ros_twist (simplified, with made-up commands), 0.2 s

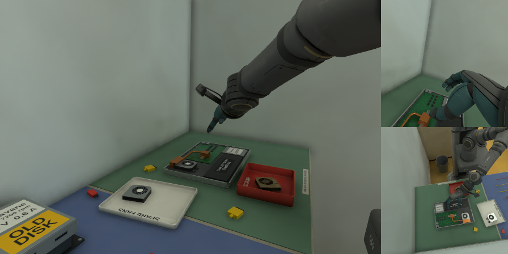R 534 -215 123, 57 -26 -78, -8 -96 26, 50, tips 13 8 104, 17 71 105, 3 70 105. Base. Camera 313 401 284, 42 -87 -26, -90 -44 2

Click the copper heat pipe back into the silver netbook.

finished: true
